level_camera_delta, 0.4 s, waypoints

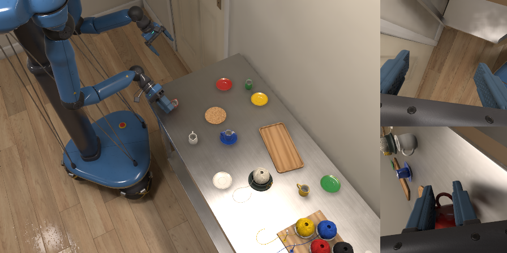R -188 1404 1081, 64 53 -55, -49 84 24, 27. L -222 1350 1446, 49 87 -9, -72 35 -60, 94. Base. Camera 1441, -5 82 57, 100 6 0

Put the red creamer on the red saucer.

R495503504483519484495 L500500500 B500500500
